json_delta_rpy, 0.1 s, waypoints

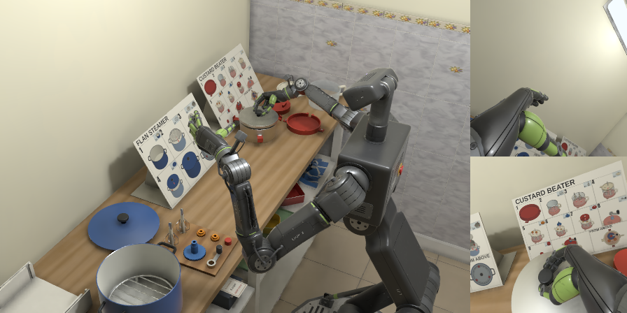R 623 -437 117, 25 75 -60, 94 -35 -4, 26, tips 15 25 124, 23 67 125, 6 64 125, -10 43 56, -22 42 51. L 464 264 500, 33 -94 0, -92 -32 -24, 96, tips 15 12 123, 21 -106 124, 4 -106 125, -13 -107 122, -28 -104 102. Base. Camera -245 1531 1400, 36 -73 -58, -89 -45 1

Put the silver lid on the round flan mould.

{"right": {"position": {"x": -1.7, "y": -1.0, "z": -8.1}, "rotation": {"roll": -0.3, "pitch": 0.0, "yaw": 0.1}, "grip": 0.12, "thumb": {"thumb_x": 0.7, "thumb_y": 9.3, "thumb_z": -2.0}, "index": {"index_x": -0.8, "index_y": -5.4, "index_z": -1.1}, "middle": {"middle_x": 0.0, "middle_y": -3.0, "middle_z": -0.9}, "ring": {"ring_x": 0.1, "ring_y": -0.7, "ring_z": 0.5}, "little": {"little_x": 0.4, "little_y": 0.0, "little_z": 0.1}}, "left": {"position": {"x": -0.1, "y": -0.3, "z": 0.1}, "rotation": {"roll": 0.0, "pitch": -0.1, "yaw": 0.0}}, "base": {"forward": -0.1, "left": -0.2, "turn_left": 0.0}}
